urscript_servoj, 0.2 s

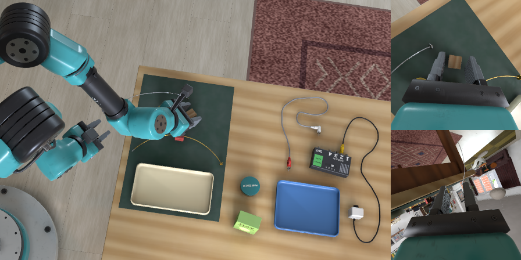R joints -23 62 128 5 -58 -1, 553 25 760, 71 44 -55, -33 90 30, 30. L joints -14 72 86 -122 41 -46, 812 -23 760, 72 17 -67, 23 -97 0, 43. Camera 515 -551 2142, 20 32 -93, 92 -39 6
servoj([-0.3996, 1.0822, 2.2282, 0.0796, -1.0038, -0.0183]) # right
rq_move(173) # right
servoj([-0.2512, 1.2640, 1.5029, -2.1280, 0.7163, -0.8095]) # left
rq_move(137) # left

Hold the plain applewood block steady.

servoj([-0.2515, 1.2639, 1.5027, -2.1271, 0.7164, -0.8102]) # left
rq_move(237) # left
